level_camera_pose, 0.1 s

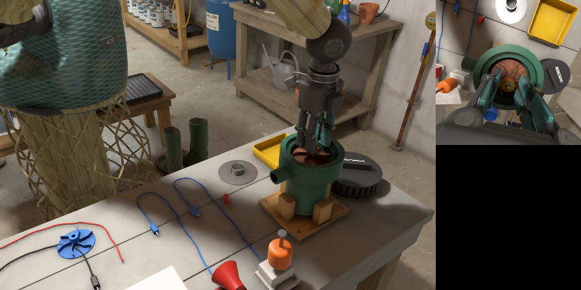R 210 464 679, 0 100 0, 83 0 55, 37. Camera 688, -1 57 82, 100 3 0
R552616420500600500583500555037

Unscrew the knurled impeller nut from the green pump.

R552616420500600500599500515037
